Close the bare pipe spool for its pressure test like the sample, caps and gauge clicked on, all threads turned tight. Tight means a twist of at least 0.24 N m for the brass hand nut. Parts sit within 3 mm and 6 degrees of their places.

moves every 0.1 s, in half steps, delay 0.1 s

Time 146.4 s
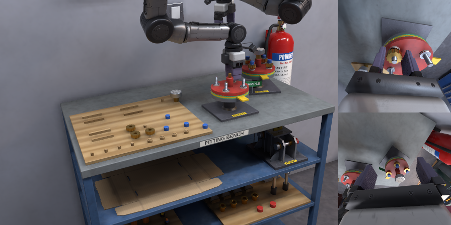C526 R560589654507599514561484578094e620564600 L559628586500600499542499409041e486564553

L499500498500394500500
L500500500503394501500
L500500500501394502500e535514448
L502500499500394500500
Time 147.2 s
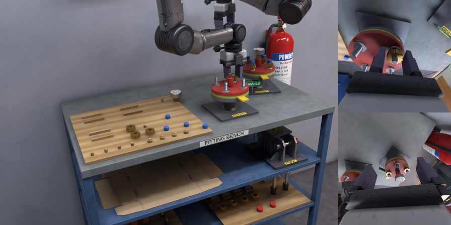C526 R560589654507599514561484578094e620564600 L559628586501600499589500546041e502571528

L501500502501394502500
L502500499500394500500e558492458
L500498500502394499500e543492471
L498498501503394501500e520494485
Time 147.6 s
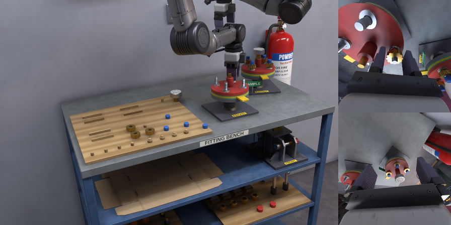C526 R560589654507599514561484578094e620564600 L559629586500600499528501596041e514570519

L500500500501394502500e505498496
L500500500500400500500e504500499
L500500500500438500500
Le501500502
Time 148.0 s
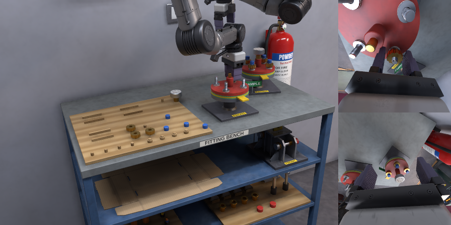C526 R560589654507599514561484578094e620564600 L558628586500600500452500588041e517569517

L501500502500498500500
L499500503500500500479
hold
hold
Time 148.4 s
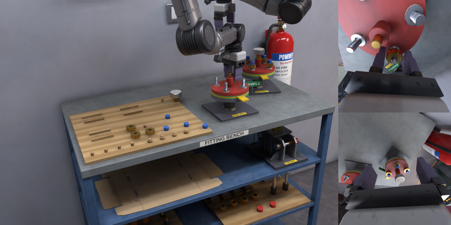C526 R560589654507599514561484578094e620564600 L558628586500600500444500583041e517569517

hold
hold
L500500500
hold
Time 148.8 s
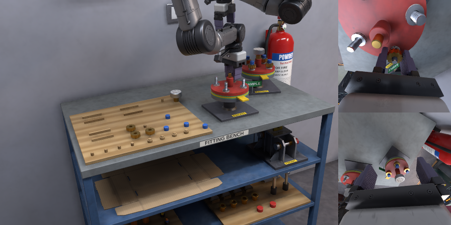C526 R560589654507599514561484578094e620564600 L559628586500600500444500583032e517569517

hold
L500500500500546500500
L500500500500590500500e447512532
L500500500500606500500
L500500500500606500500e439506545
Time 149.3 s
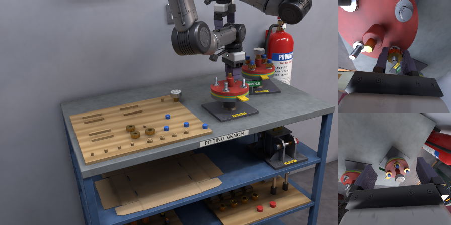C526 R560589654507599514561484578094e620564600 L559628586500600500474500596032e512570520

L500500500500606500500
L500500500500608500500
L500500500500608500500e450494552
L500500500500608500500
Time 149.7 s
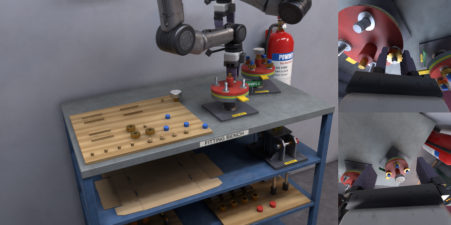C526 R560589654507599514561484578094e620564600 L558629586500600500551500586032e500571530

L500500500500606500500
L500500500499606498500e461486559
L500500500499606498500
L500500500500606500500
